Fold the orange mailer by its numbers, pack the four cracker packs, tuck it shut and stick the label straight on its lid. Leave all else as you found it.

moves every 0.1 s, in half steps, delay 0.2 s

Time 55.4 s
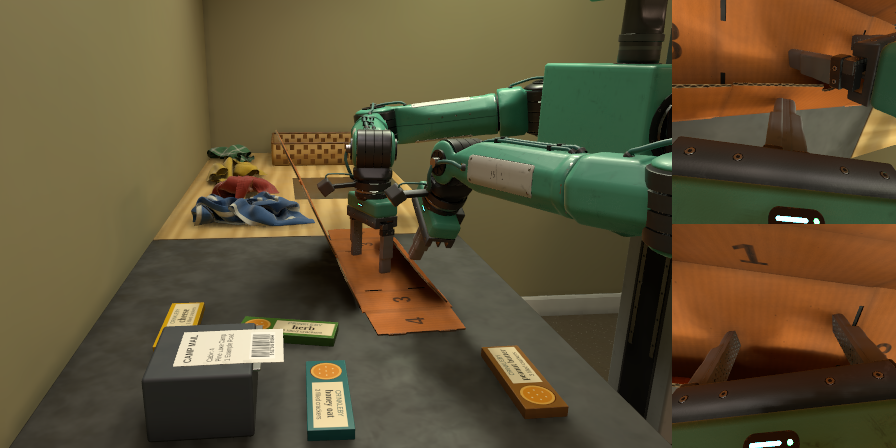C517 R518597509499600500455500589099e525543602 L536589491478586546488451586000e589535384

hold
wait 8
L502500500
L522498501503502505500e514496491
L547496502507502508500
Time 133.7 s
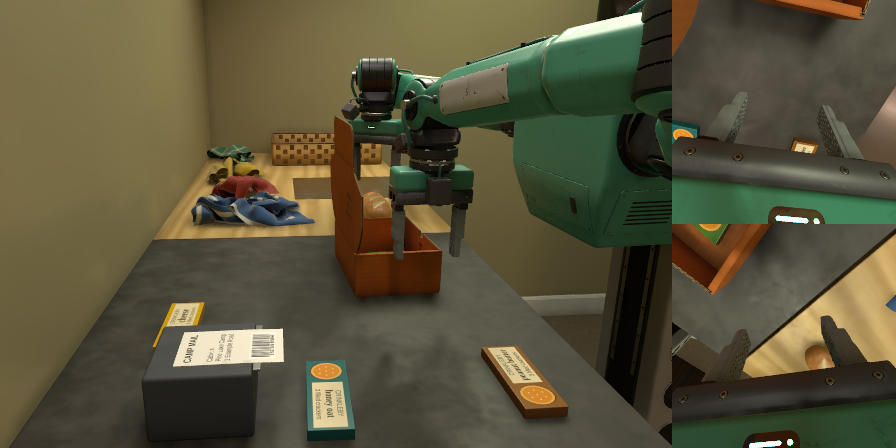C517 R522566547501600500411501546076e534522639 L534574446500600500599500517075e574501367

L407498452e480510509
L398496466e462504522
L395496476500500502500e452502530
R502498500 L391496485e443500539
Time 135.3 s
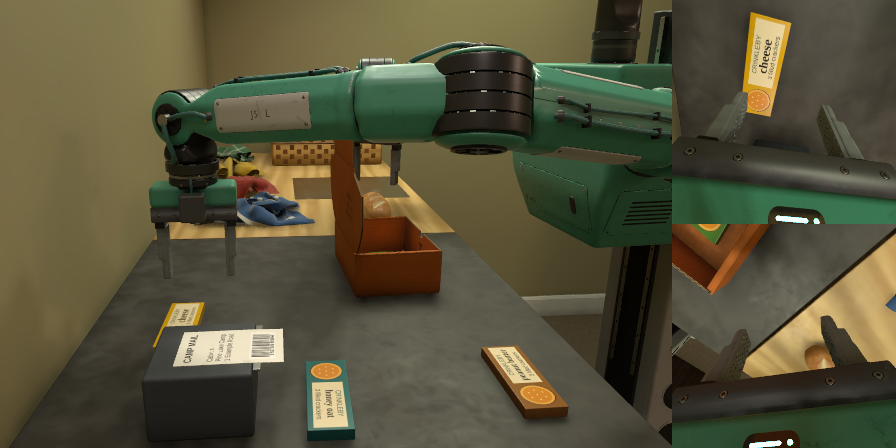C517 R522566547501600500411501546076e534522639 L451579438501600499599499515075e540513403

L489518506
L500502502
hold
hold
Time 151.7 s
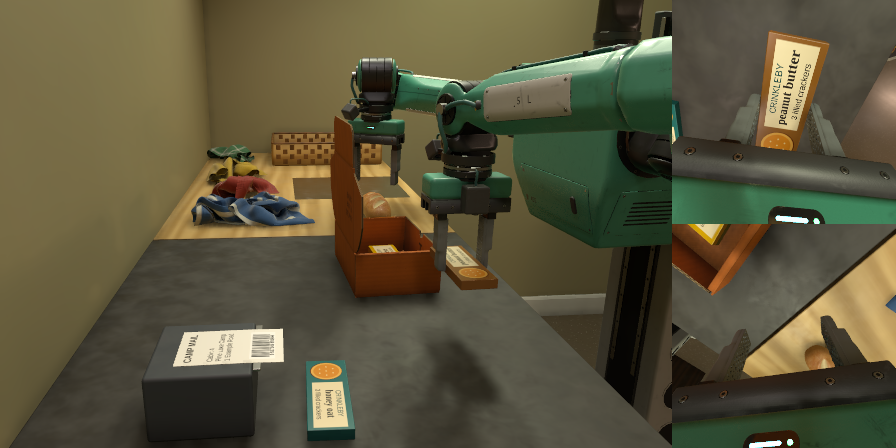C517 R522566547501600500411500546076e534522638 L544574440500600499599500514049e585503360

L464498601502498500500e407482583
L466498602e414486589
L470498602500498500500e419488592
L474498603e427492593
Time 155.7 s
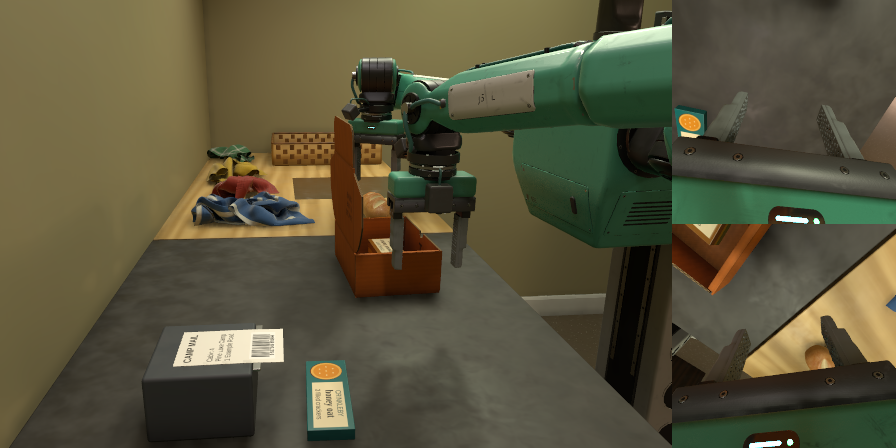C517 R522566547501600500411501546076e534522639 L532574436500600499599500514075e583504360

L436498414498504500500e507512493
L435502416e503508496
L435508418500504502500
L438524422
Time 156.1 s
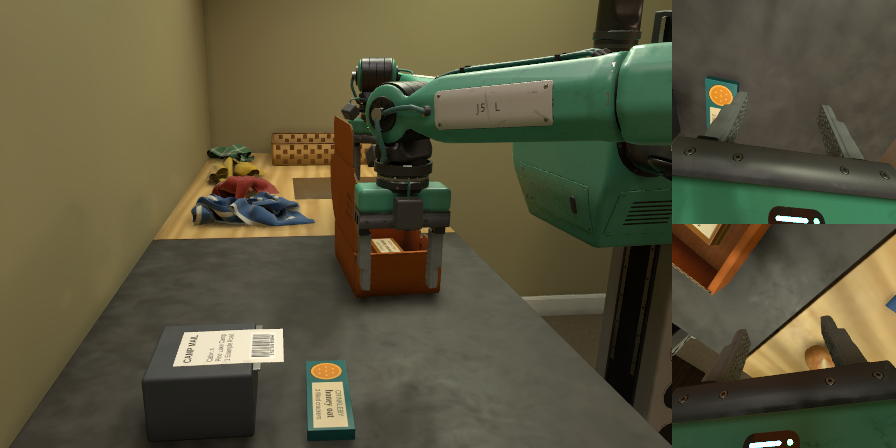C517 R522566547501600500411501546076e534522639 L519574417500600500599500511075e589507357

L445540430
L458548448
L473544467
L486528485
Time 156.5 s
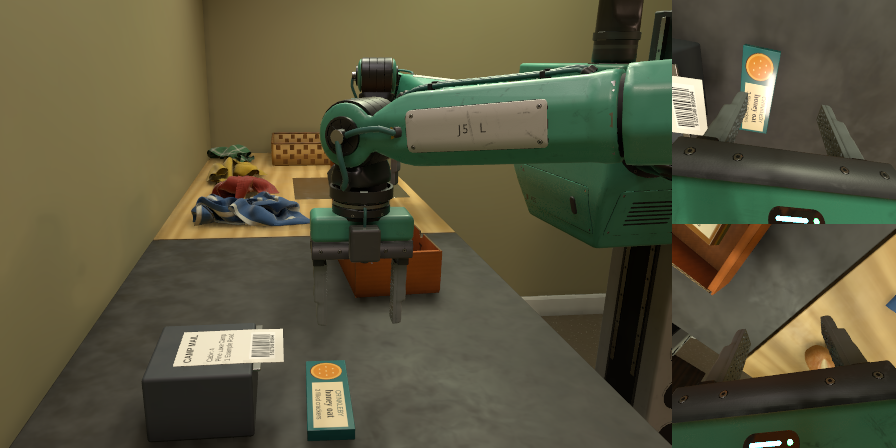C517 R522566547501600500411501546076e534522639 L507579401500600500600500509075e588511357

hold
hold
hold
L502498500
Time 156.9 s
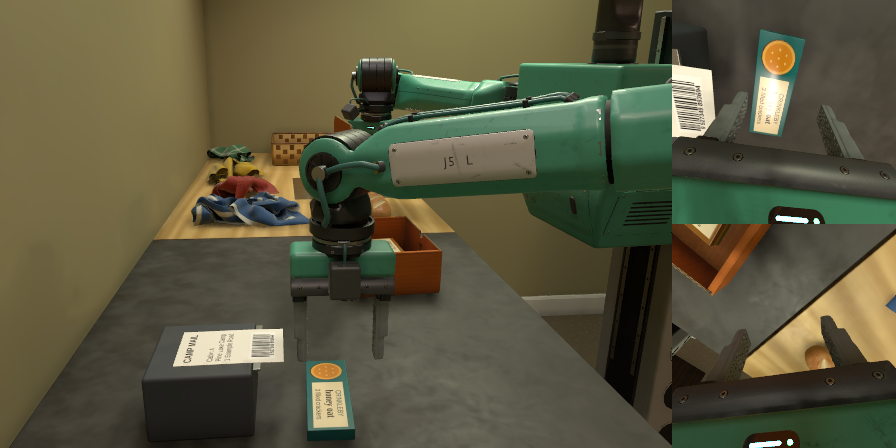C517 R522566547501600500411501546076e534522639 L503586396500600500600500509075e586514357

hold
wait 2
L498510498499502504497
L493522495499502508496
L489528494498502510497e496504501
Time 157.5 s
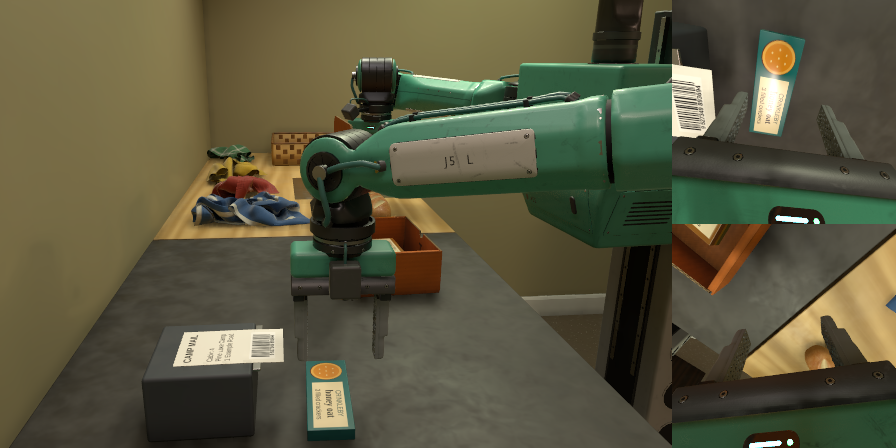C517 R522566547501600500411501546076e534522639 L503585396500600499600500509075e586514357

L489528496499502508500
L492528499499502506497
L496530497
L498526498500500500497
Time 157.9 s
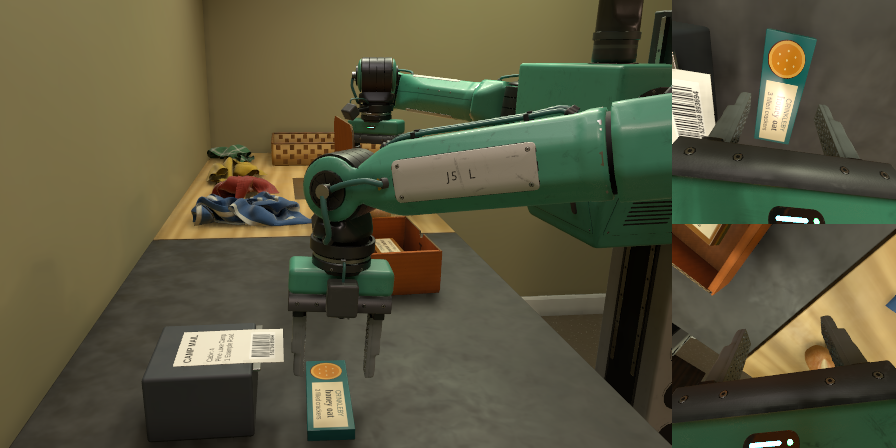C517 R522566547501600500411501546076e534522639 L500591395494600499600506507069e586515357

L500520500
L502512502501500496497
L506504503501500494500
L508500503501500492497
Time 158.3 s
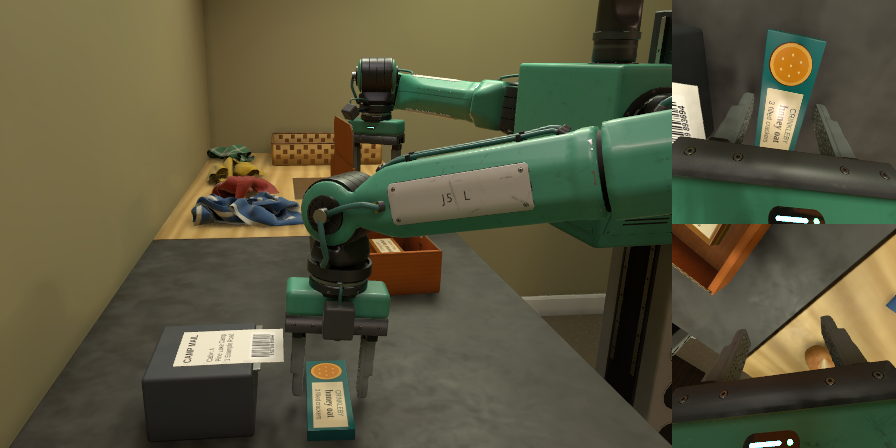C517 R522566547501600500411501546076e534522639 L500597394494600498600506507063e585517357

L508500501501500492500
L504500501501500494497
hold
L502498500500500500497
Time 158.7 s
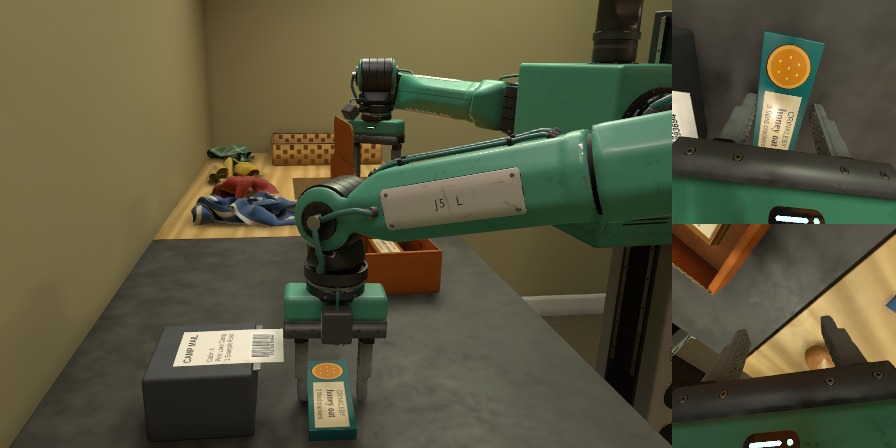C517 R522566547501600500411501546076e534522639 L501598395499600499600501507057e583517358

hold
L502498500500500500497
L502496502
L506478501
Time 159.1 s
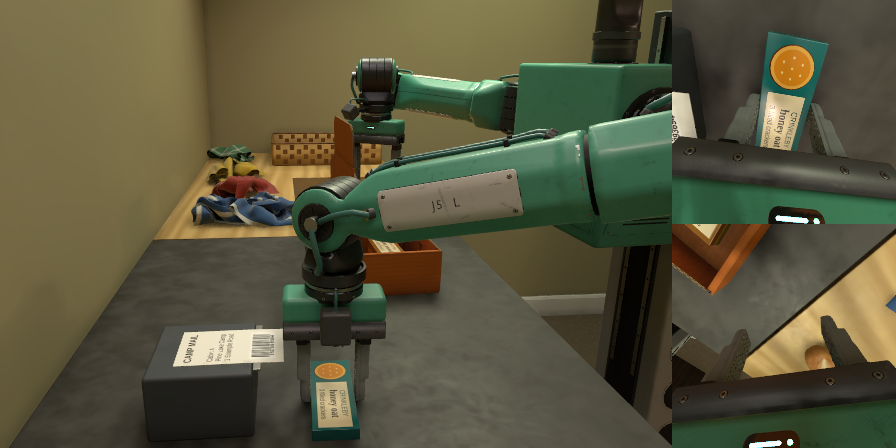C517 R522566547501600500411501546076e534522639 L501598394500600500600500507051e583518358

L510454502
L514424502e513472498
L518404503e519464497
L526404515
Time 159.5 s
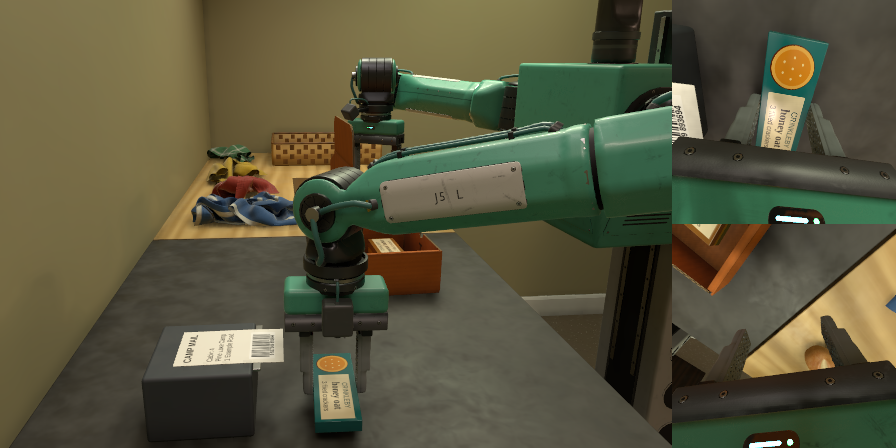C517 R522566547501600500411501546076e534522639 L502594395500600500600500507049e584516357

L537418531498500500500
L549448555498498500500
L558478575
L562498586500496500500e500490502
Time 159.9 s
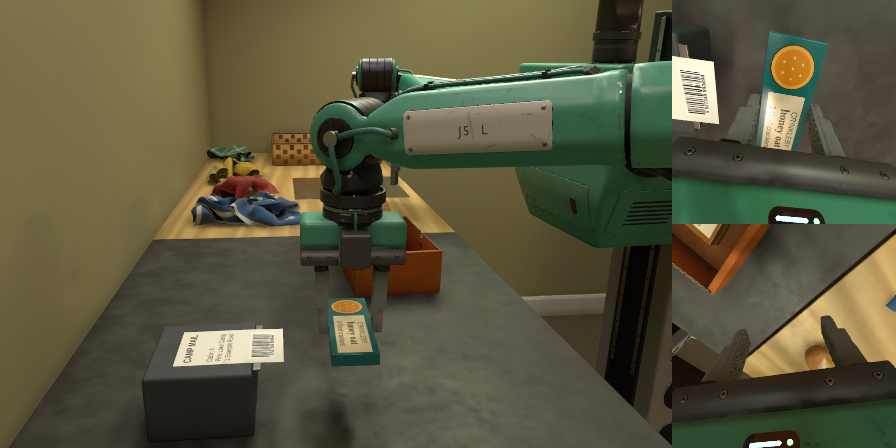C517 R522566547501600500411501546076e534522639 L506575398500600499600500507049e589510356

L564502588e495484505
L566502588500496498500
L566502588500496498500
L562502590502496500500
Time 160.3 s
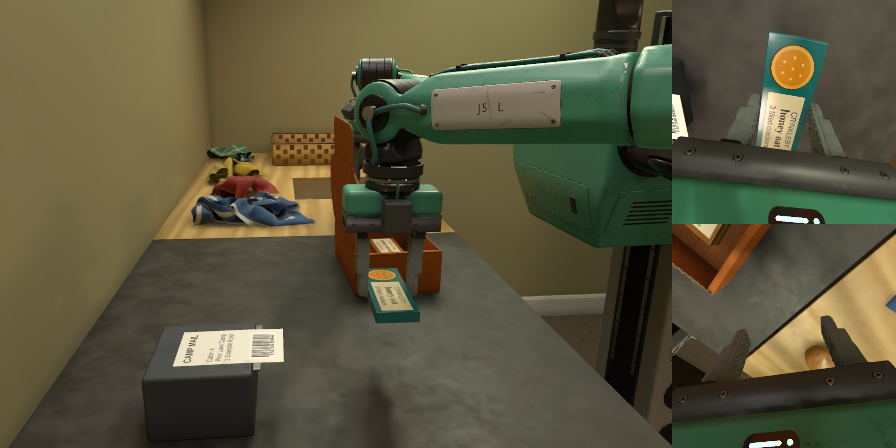C517 R522566547501600500411501546076e534522639 L519573414499600499600501510049e590507356

L557502591502496500500
L546502597500496498500e443476535
L531500603500496498500e426470550
L514500608e417470561
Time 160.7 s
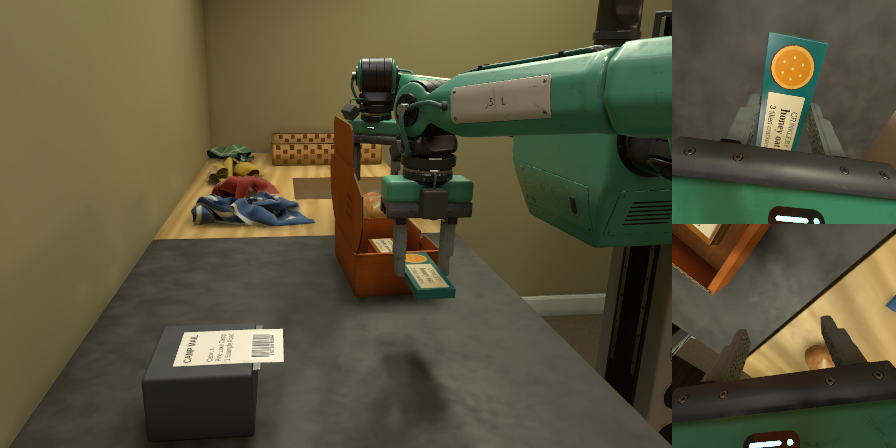C517 R522566547501600500411501546076e534522639 L531574433499600499599501513049e586505359

L502498608502496500500e413476572
L492498606e411482582
L488498605e416482587
L484498607502498500500
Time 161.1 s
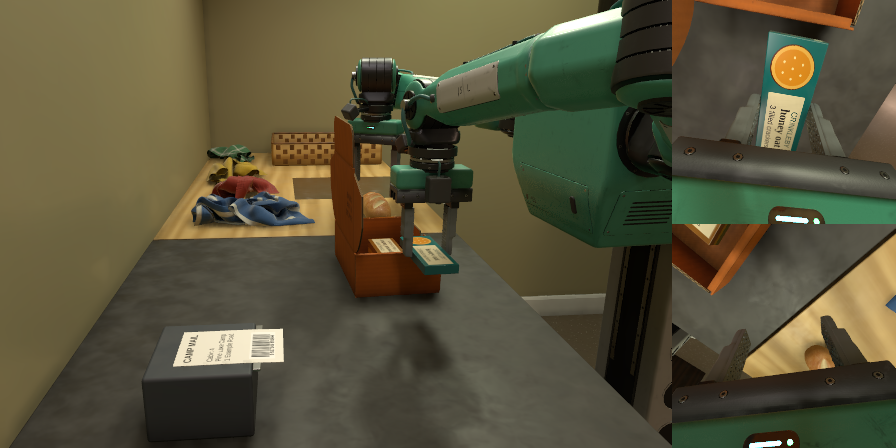C517 R522566547501600500411501546076e534522638 L535574455500600499599501515049e569499372

L482498606
L478498604
L478498602500500500500e441494597
L480510592e448504590
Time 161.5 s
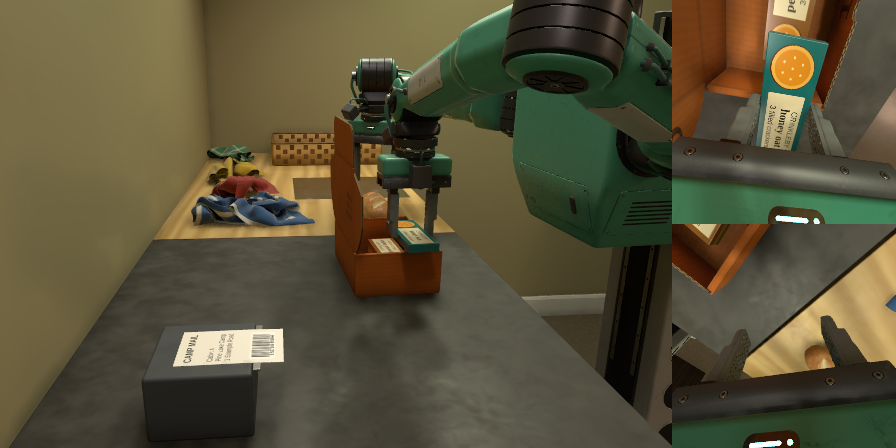C517 R522566547501600500411501546076e534522638 L531574477500600499599501517049e552495390

L485528575e459512574
L491544543
L498550514
L502544500
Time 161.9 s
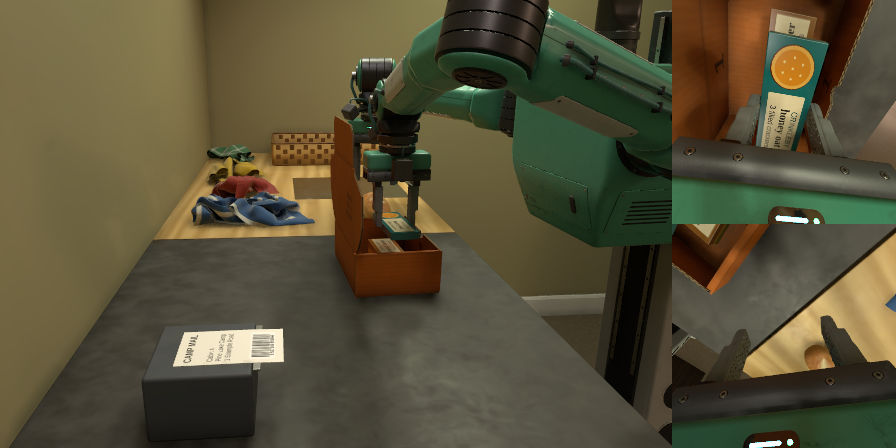C517 R522566547501600500411501546076e534522639 L526576497500600498599500517049e541496409

L503532496
L502516498
L502504498502500500504
hold
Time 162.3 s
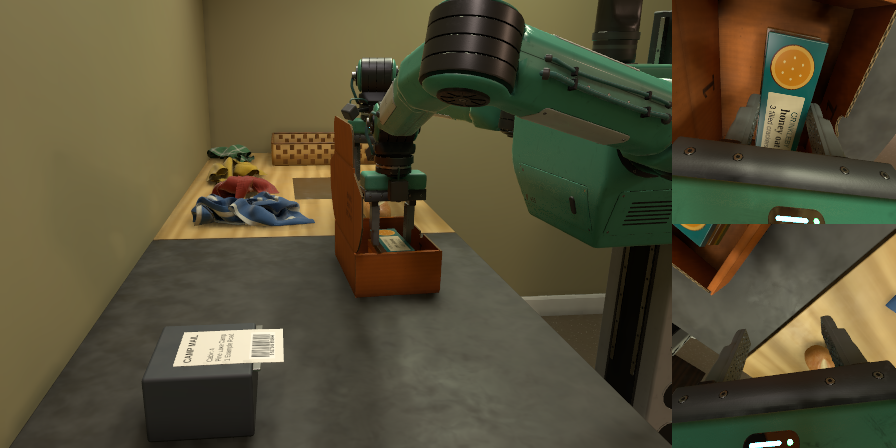C517 R522566547501600500411501546076e534522638 L526586499500600499599500517049e538501412

L502498498500500500500
hold
hold
hold
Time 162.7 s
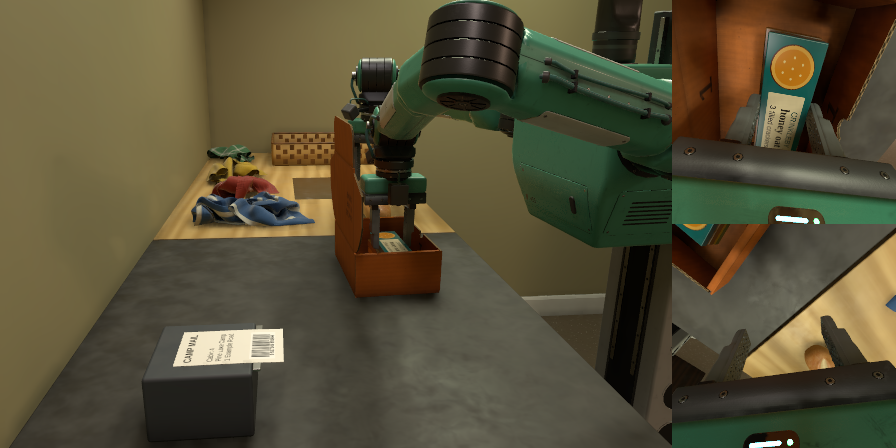C517 R522566547501600500411501546076e534522639 L526586499500600499599500517050e538502412

L500498498500500500513
hold
L502496498
L505470497
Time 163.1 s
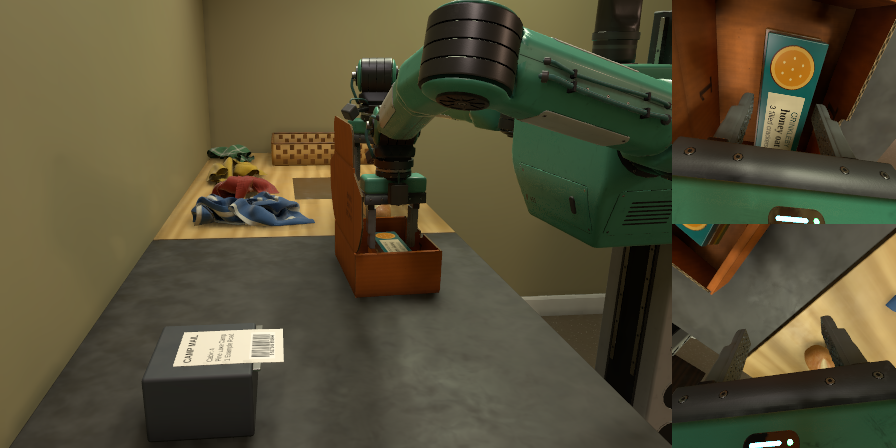C517 R522566547501600500411501546076e534522639 L526586499500600499599500517066e538501412

L503436492500500500506e516466489
L509430471
L515448446
L521474423
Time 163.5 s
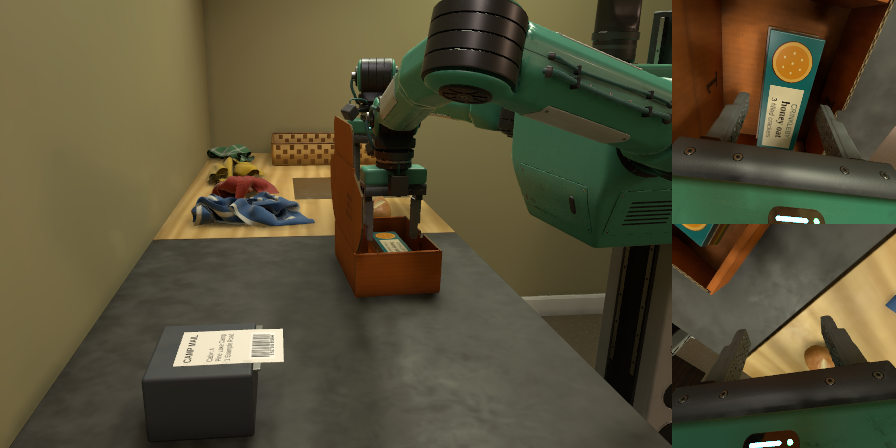C517 R522566547501600500411501546076e534522639 L526580498500600499599500517072e540498411

L521490412500500500503e546498419
L521498410e550502419
L523498413e555504418
L521498424
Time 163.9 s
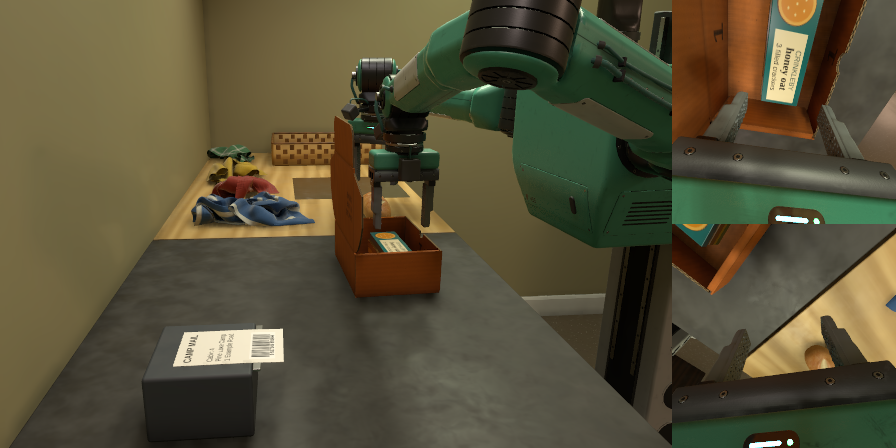C517 R522566547501600500411501546076e534522638 L529573484500600499599500517075e548495397

L517498438
L515494438
L516486428
L520482420e570506435
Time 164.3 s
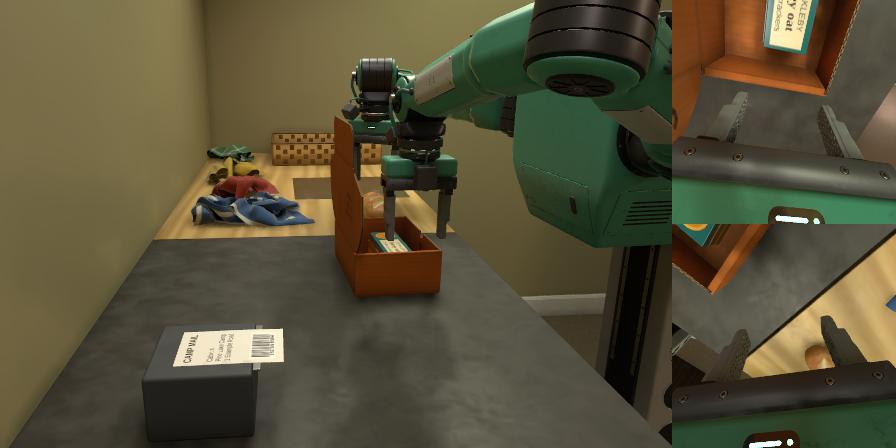C517 R522566547501600500411501546076e534522639 L533573468500600499599500517075e559496382

L520482418e574508438
L520482418e577512440
L518484420e577518444
L513488445e553514462
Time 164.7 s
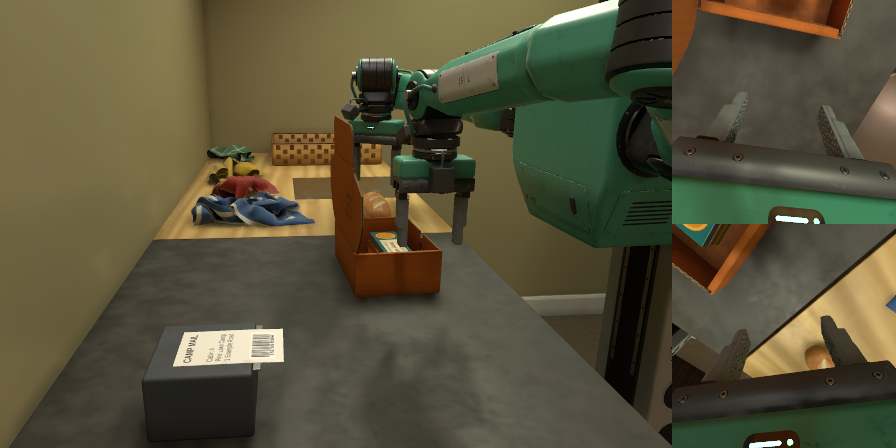C517 R522566547501600500411501546076e534522639 L537570453500600499599500517075e573498369

L508494477e520506487
hold
hold
hold
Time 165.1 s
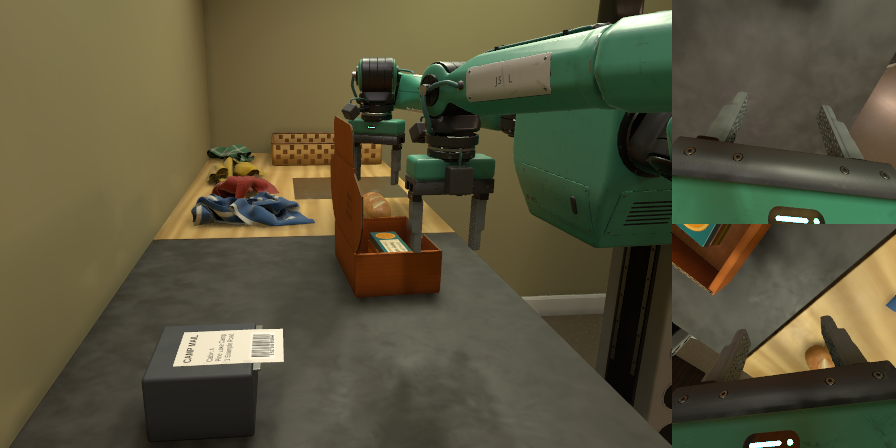C517 R522566547501600500411501546076e534522639 L539568441500600499599500517075e584501361

B494499500
B482497500
L504496503500500502500 B467495500
B454493499
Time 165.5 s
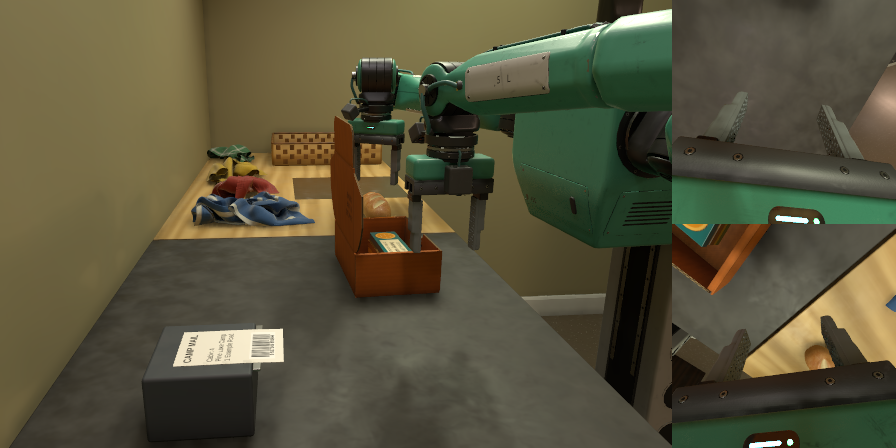C517 R522566547501600500411501546076e535522639 L539568441501600499599500517075e585501362

B444492499
B439491499
L500500500 B440491500
B445492500
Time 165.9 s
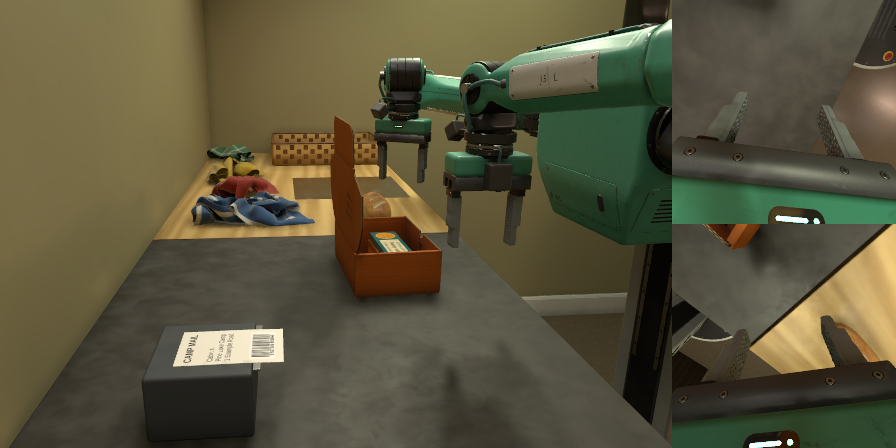C517 R540566553501600500411500546076e552522645 L557568447500600499599500517075e602500367

B453493499
B465495499
B480497500
hold
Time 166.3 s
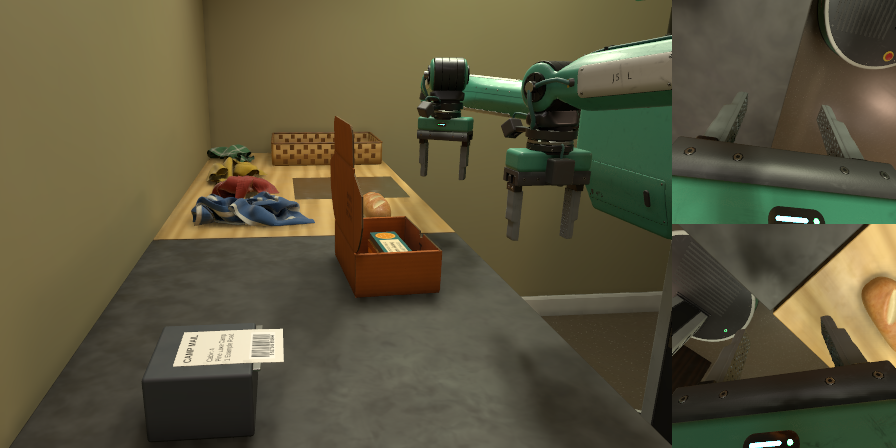C517 R563566561500600500411500546076e574522652 L579568455500600499599501517075e623501375

hold
hold
hold
hold
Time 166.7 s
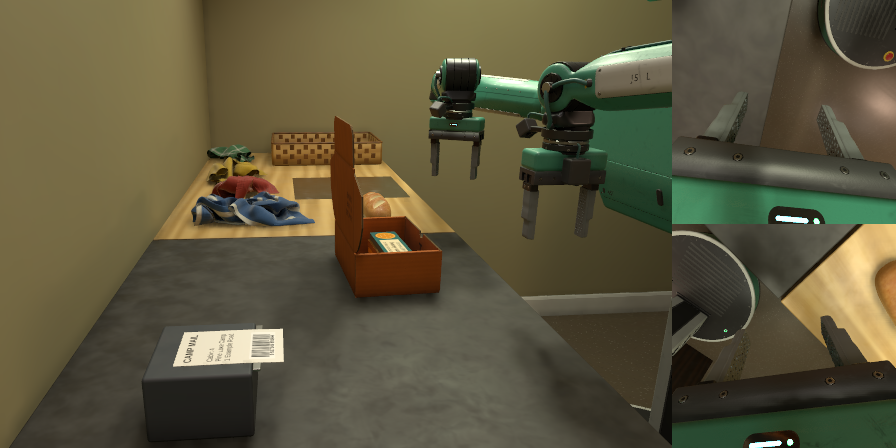C517 R567566562501600500411501546076e579522653 L583568456500600499599500517075e628501376

hold
hold
hold
R478490498498494500500 L481490493506500501500
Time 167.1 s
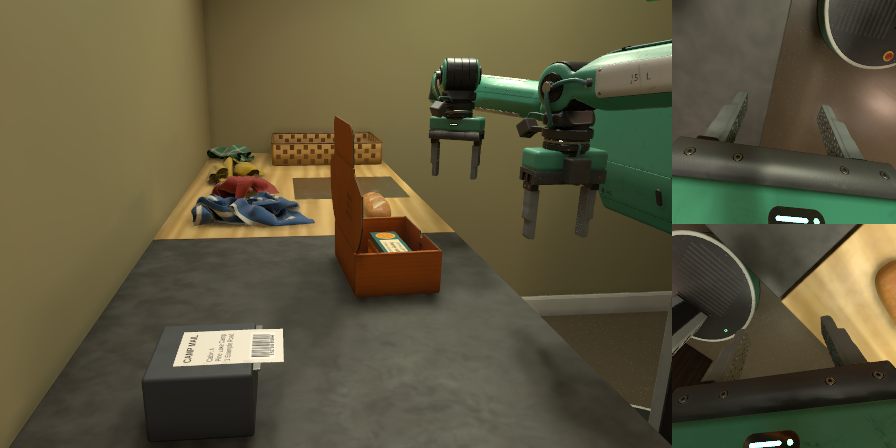C517 R567566562501600500411500546076e579522653 L584568456500600499599501517075e628500376

R452480496496488501500 L458480487512500502500
R424470493494482501500 L433472479518500503500
R406466492494478501497 L415466474522500504500
R396462493491476503500 L408462470526500504500e501514496
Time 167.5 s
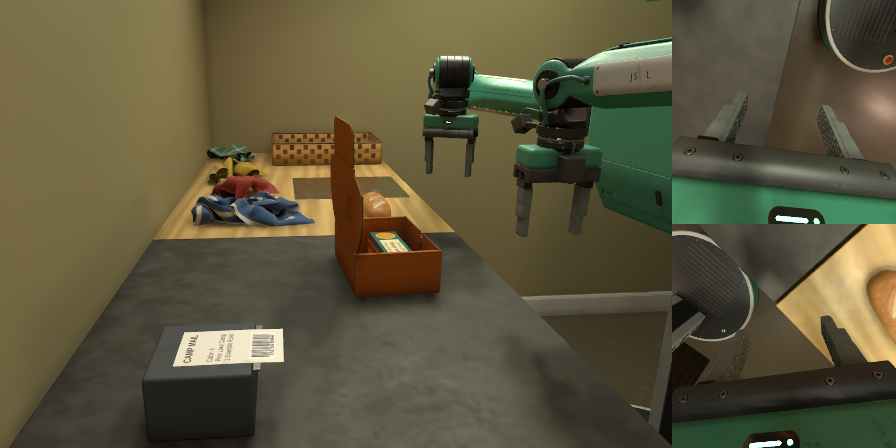C517 R562564562501600499409501542076e579522653 L579566455499600503599500517075e629502375

R396462491491476503500 L408460470526500504497e496508499
R396460491491476503500 L408460470526500504500e487508504
R396460491491476503500 L407460472526500504500e479514507
R396460489491476503500 L407462472526500504500e472512511
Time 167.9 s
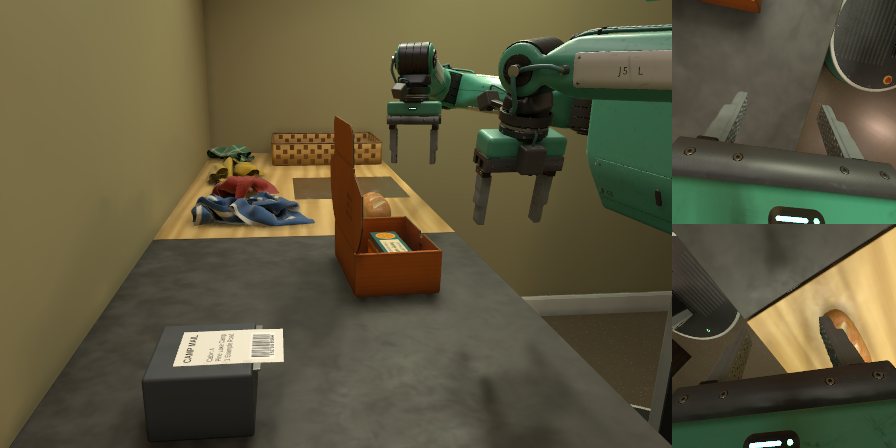C517 R541557560501600493404503527073e575522648 L560559449497598520599499517073e630504374

R397462483491476503500 L407464476525498506500e465510516
R405464464491474505500 L403470486525498506500
R414468443491474505497e453484415 L401480500526500504497
R428474423493474503500e453484403 L402494518526500504497
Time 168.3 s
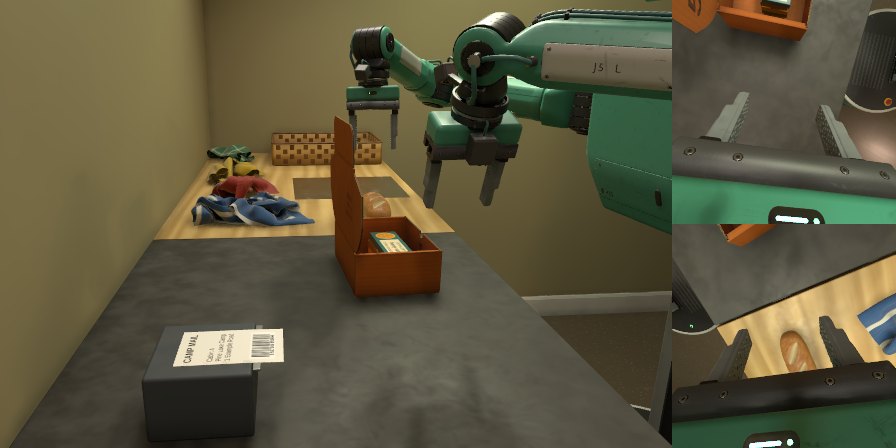C517 R519549557503599487401504509073e568519639 L540552443495592538599499517072e625507376

R440478413493476503500e458482398 L407504533526500504500
R454482421493480503500 L425506538522498504500
R467484442493486503500 L446506531515498505500
R483490469495492503500 L472500520510500504500
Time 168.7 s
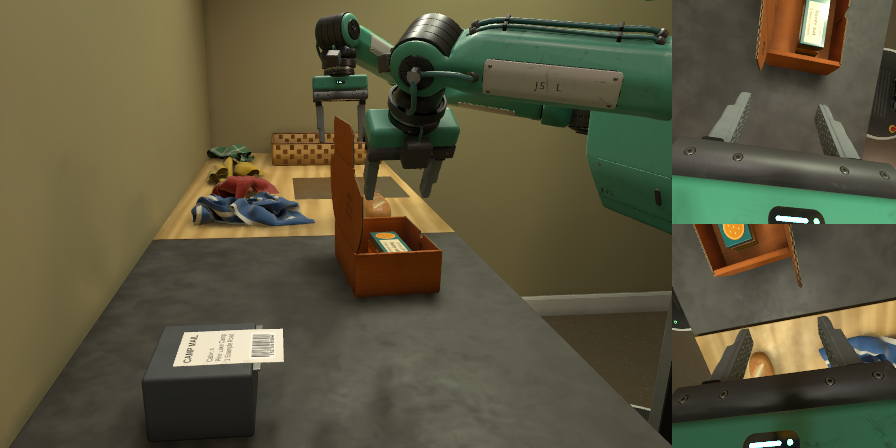C517 R503544542505598482401503490070e559516620 L520550445492584554599498516069e612511384

L494500509
R502498500
hold
R502502498500500500493 L501502504498498500494
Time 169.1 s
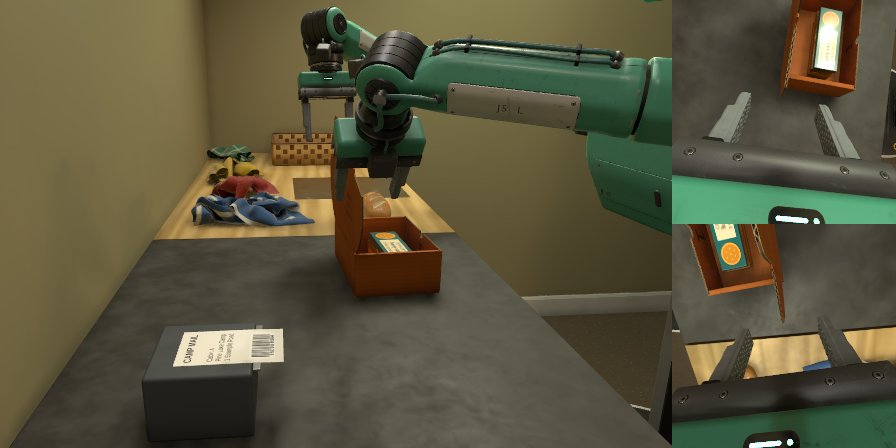C517 R498542534505598480401502483070e556515611 L512551449491579561599498517069e606515388

R503528492 L499522520e490504509
R507554485500500502470 L496544536498500502477e486512512
R507566485 L495554544500500502500e479522515
R506560487 L495548542500500502500e481520515
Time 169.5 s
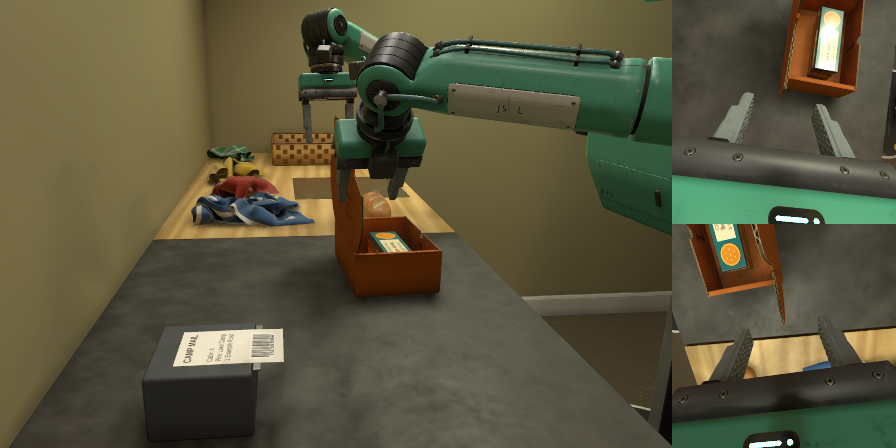C517 R498544533505598480401502483070e556516611 L512553451490579560598499517063e606515388

R505534493 L498526526
R505510497 L501508508
hold
R502498500500500502487 L504498499500500500487
